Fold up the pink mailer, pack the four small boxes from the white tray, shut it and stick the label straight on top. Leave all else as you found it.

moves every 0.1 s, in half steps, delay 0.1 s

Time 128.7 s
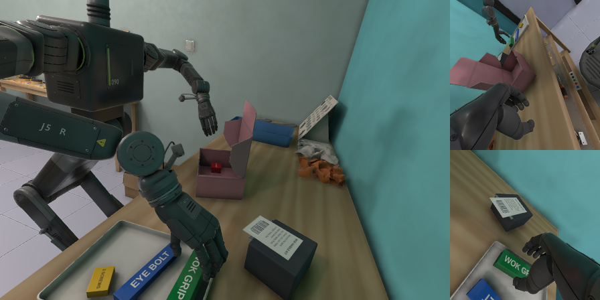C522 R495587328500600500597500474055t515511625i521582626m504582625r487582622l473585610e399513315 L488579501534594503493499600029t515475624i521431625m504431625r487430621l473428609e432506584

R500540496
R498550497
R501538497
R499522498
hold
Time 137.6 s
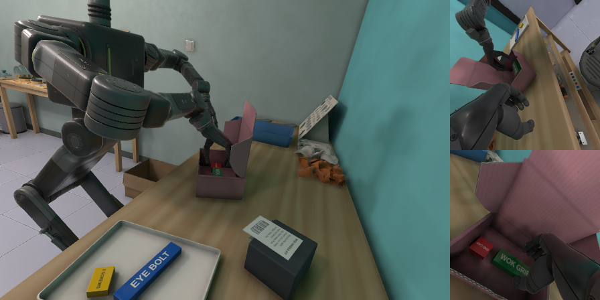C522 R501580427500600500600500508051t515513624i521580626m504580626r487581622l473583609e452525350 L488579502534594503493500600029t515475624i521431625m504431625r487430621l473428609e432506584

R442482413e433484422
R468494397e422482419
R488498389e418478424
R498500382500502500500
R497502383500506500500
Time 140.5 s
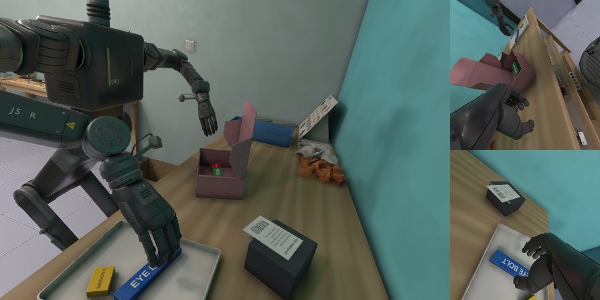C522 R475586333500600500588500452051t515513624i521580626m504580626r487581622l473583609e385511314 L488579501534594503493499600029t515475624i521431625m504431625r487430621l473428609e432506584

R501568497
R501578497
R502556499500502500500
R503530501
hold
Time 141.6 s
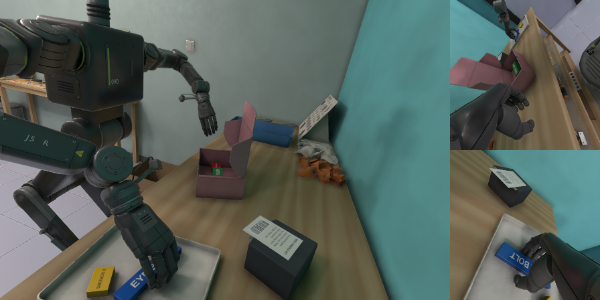C522 R475600333500600500587500451045t515516625i521576626m504576626r487577622l473580609e390516315 L488579501534594503493499600029t515475624i521431625m504431625r487430621l473428609e432506584

Rt500504500i500494500m500494500r500494500l500496500
Rt500504500i500494500m500494500r500494500l500496500
Rt500504500i500494500m500494500r500494500l500496500
Rt500504500i500494500m500494500r500494500l500496500
Rt500505500i500494500m500494500r500494500l500495500
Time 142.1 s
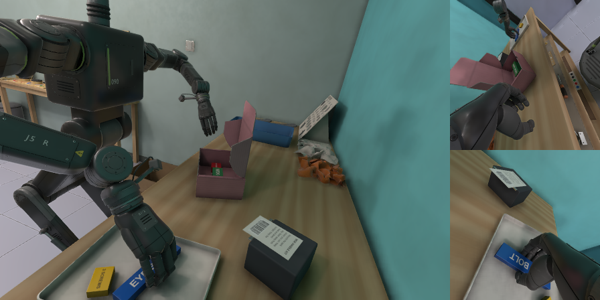C522 R475600333500600500587500451030t515522625i521567626m504567626r487568622l473573609e390516315 L488579501534594503493499600029t515475624i521431625m504431625r487430621l473428609e432506584

Rt500503499i500498499m500499499r500494500l500493500
Rt501508498i500497499m500499499l500492500
Rt501513497i499496498m500499498r500498499
Rt500514497i499495498m500498499r500497499
Ri500493498m500497499l500498500
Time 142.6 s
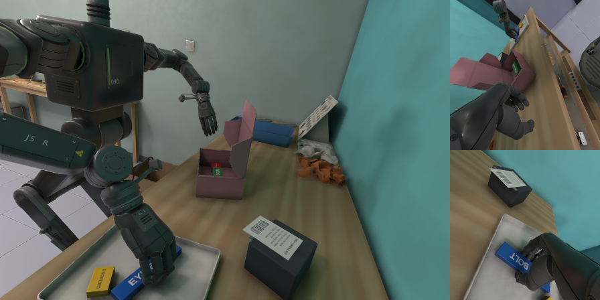C522 R475600333500600500587500451027t516523624i521566625m504566625r487564622l473564609e390516315 L488579501534594503493499600029t515475624i521431625m504431625r487430621l473428609e432506584

Rr500498499
hold
Rt499512497r501498499
hold
hold
R500484500
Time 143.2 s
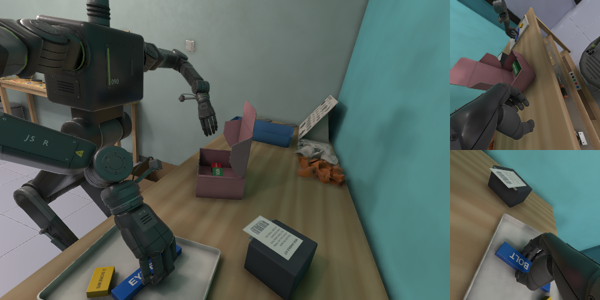C522 R475600333500600500587500451027t516524624i521566625m504565625r488564622l473562609e390516315 L488579501534594503493499600029t515475624i521431625m504431625r487430621l473428609e432506584

R500458500
R503426505500498500500
R508404516500494500500
R515408542500486500500t498512498r500498499e499476498
R527436573498476501500
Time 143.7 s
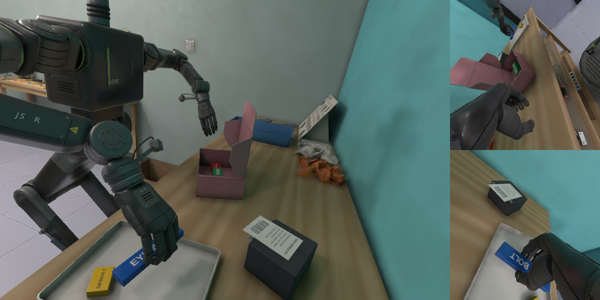C522 R476586335500600500589500454027t516524624i521566625m504565625r488564622l473562609e386512314 L488579501534594503493499600029t515475624i521431625m504431625r487430621l473428609e432506584

R537464599498468501500
R543482612501462502500
R542488611501462502500
R542488611500462500500e579510512
R539488613500464500500
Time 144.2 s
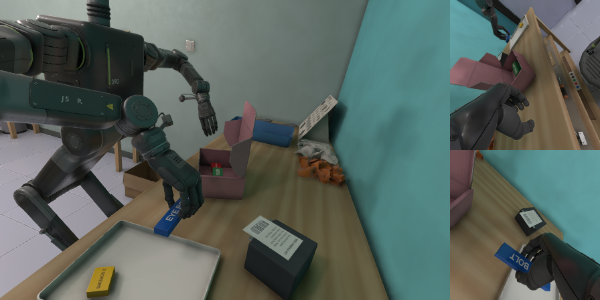C522 R484579358499600500598500479027t515523625i521565625m504565625r487564622l473562609e398513315 L488579501534594503493499600029t515475624i521431625m504431625r487430621l473428609e432506584

R539486613502464499500
R533488614502468499500
R527490616500474500500
R517494615500484500500e589514538
R509496618e591516546
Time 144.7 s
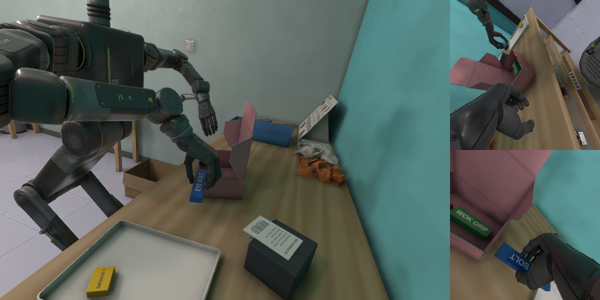C522 R492576385500600499600500505027t515523625i521565625m504565625r487564622l473562609e418516321 L488579501534594503493499600029t515475624i521431625m504431625r487430621l473428609e432506584

R502498618502496499500e592518558
R498498620e592520567
R503500617
R516504613
R538510601
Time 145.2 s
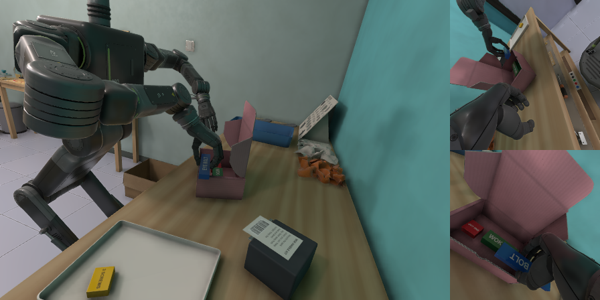C522 R493576414500600500600500508027t515523625i521565625m504565625r487564622l473562609e440520335 L488579502534594503493499600029t515475624i521431625m504431625r487430621l473428609e432506584

R564514589e571514590
R565514561
R540508529
hold
hold
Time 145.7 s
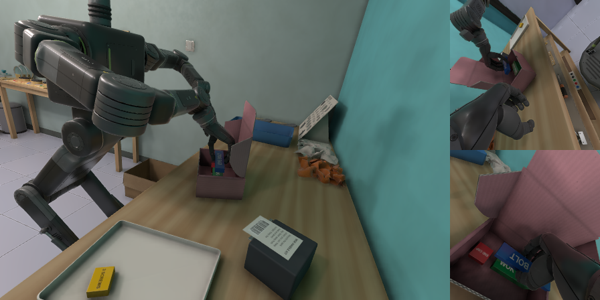C522 R504579430500600500600500507027t515523625i521565625m504565625r487565622l473562609e454524352 L488579502534594503493500600029t515475624i521431625m504431625r487430621l473428609e432506584

hold
hold
hold
hold
R498498497
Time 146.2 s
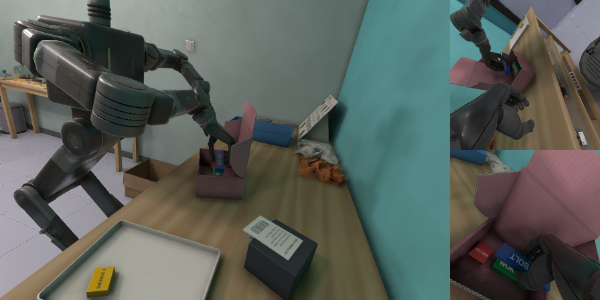C522 R504579430500600500600500507027t515523625i521565625m504565625r487565622l473562609e454524352 L488579502534594503493500600029t515475624i521431625m504431625r487430621l473428609e432506584

hold
hold
hold
R499534498
R499564498
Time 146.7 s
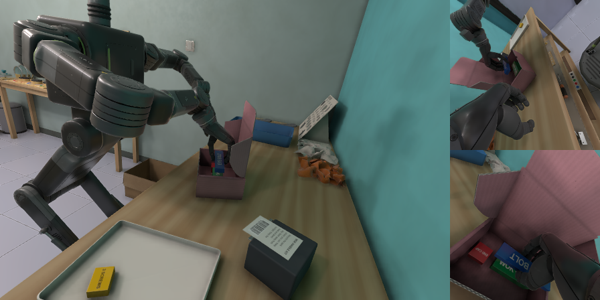C522 R504579429500600500600500508027t515523625i521565625m504565625r487565622l473562609e454524352 L488579502534594503493500600029t515475624i521431625m504431625r487430621l473428609e432506584

R496572498
R499546498500500500500
R499522498
hold
hold
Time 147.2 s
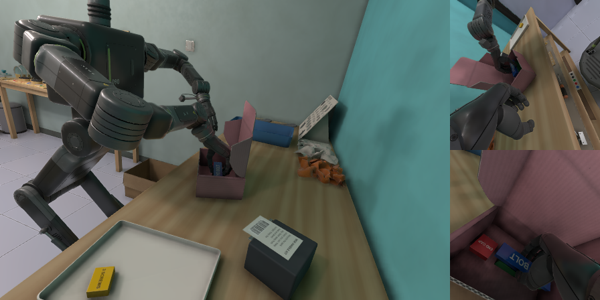C522 R504591429500600500600500508027t515523625i521565625m504565625r487565622l473562609e452531353 L488579502534594503493500600029t515475624i521431625m504431625r487430621l473428609e432506584

hold
Rt500510498i499496499m500498500r500499500
Rt500503500i500499500m500499500
Rt500499500i500501500m500501500r500501500l500501500
Rt500499500r500501500l500502500
Rt500498500i500502500m500502500r500502500l500503500
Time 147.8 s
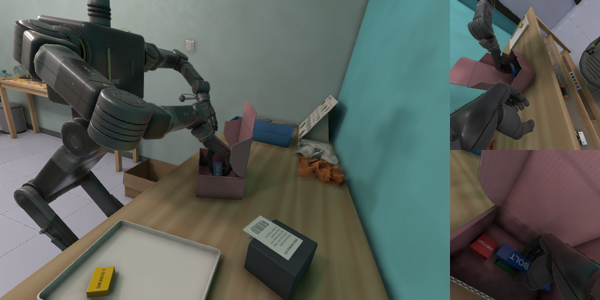C522 R504591429500600500600500508029t515522625i521567625m504566626r487565622l473563609e452531353 L488579502534594503493500600029t515475624i521431625m504431625r487430621l473428609e432506584

Rt500498500i500502500m500503500r500503500l500503500
Rt500495500i500506500m500507500r500507500l500507500
Rt500491500i500511500m500512500r500510500l500514500
Rt500493500i500511500m500511500r500511500l500515500
Rr500509500l500512500
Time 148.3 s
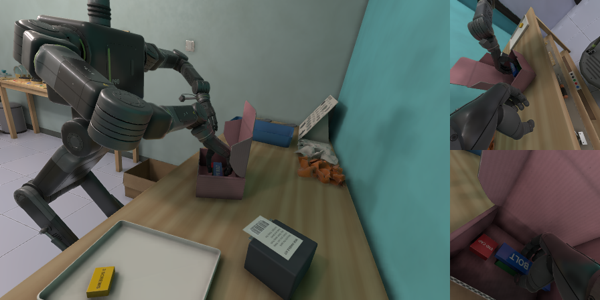C522 R504591429500600500600500508046t515515625i521576625m504576626r487575622l473575610e452531353 L488579502534594503493500600029t515475624i521431625m504431625r487430621l473428609e432506584

hold
hold
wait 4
R499492498t500501500
R497456499e510470496
R491420494
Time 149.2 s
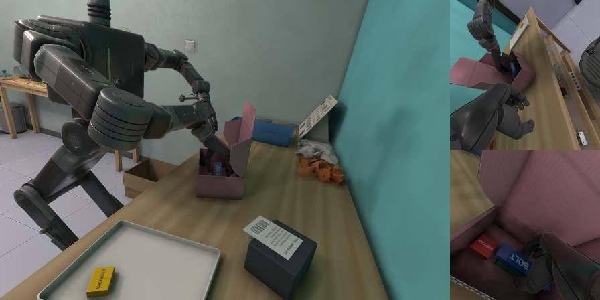C522 R504591429500600500600500508053t515513625i521580625m504581626r487582622l473584609e452531353 L488579502534594503493500600029t515475624i521431625m504431625r487430621l473428609e432506584

R466414477
R438442452
R434470423
R450488404e428482418
R475496390e420478419
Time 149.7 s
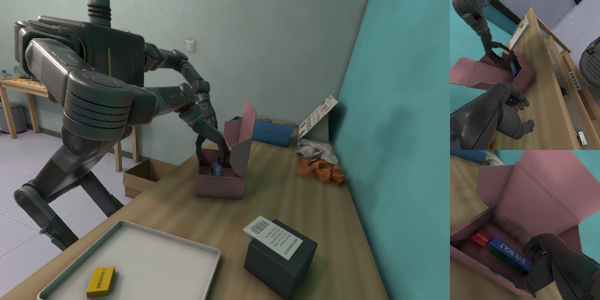C522 R494576419500600500600500507052t515513625i521580625m504581626r487582622l473584609e447523343 L488579502534594503493500600029t515475624i521431625m504431625r487430621l473428609e432506584

R491498385e416472423
R495500385
R489502386500498500500
R477506386
R464508388500496500500
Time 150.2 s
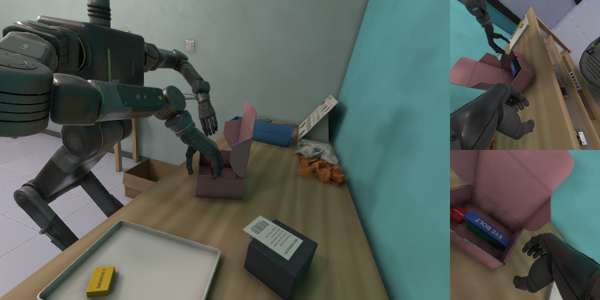C522 R490577390500600500600500508052t515513625i521580625m504581626r487582622l473584609e422517322 L488579502534594503493500600029t515475624i521431625m504431625r487430621l473428609e431506584

R451512394500496500500
R443514396500494500500
R440514403500494500500
R439514401500494500500
R440514403500494500500
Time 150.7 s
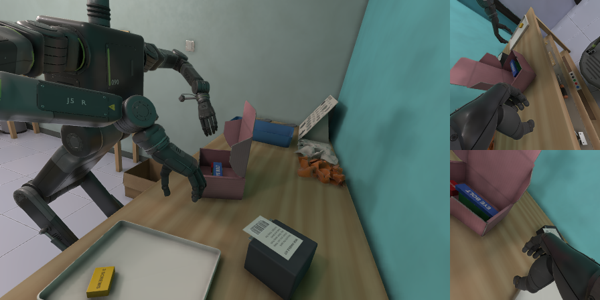C522 R479580368500600500599500512052t515513625i521580625m504581626r487582622l473584609e399513315 L488579501534594503493500600029t515475624i521431625m504431625r487430621l473428609e431506584

R441516400
R442514402500494500500
R441514400498494501500
R442514402498494501500
R439516401501494502500
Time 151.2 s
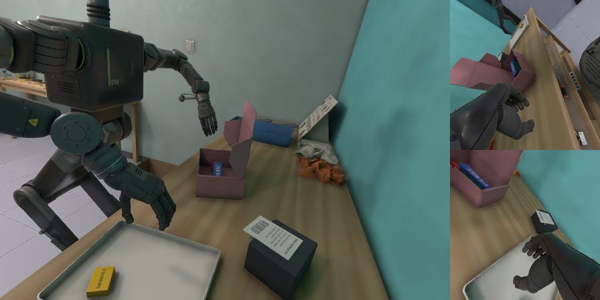C522 R464583345500600500599500517052t515513625i521580625m504581626r487582622l473584609e374507315 L487579501534594503493500600029t515475624i521431625m504431625r487430621l473428609e431506584

R439514401500494500500e439484515
R445514407500494500500e446490516
R466508439e469496510
hold
Rl499500500
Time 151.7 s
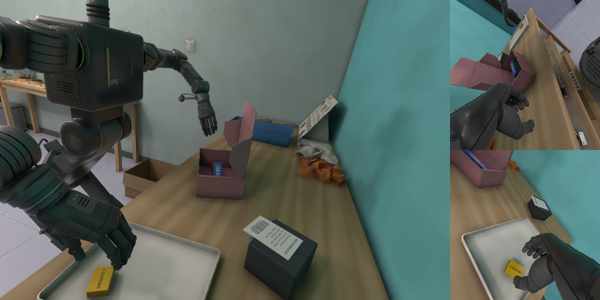C522 R452586325501600500598499521052t515513625i521580625m504581626r487582622l473584609e360503318 L487579501534594503493499600029t515475624i521431625m504431625r487430621l473428609e432506584

hold
hold
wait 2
R503500501
hold
hold
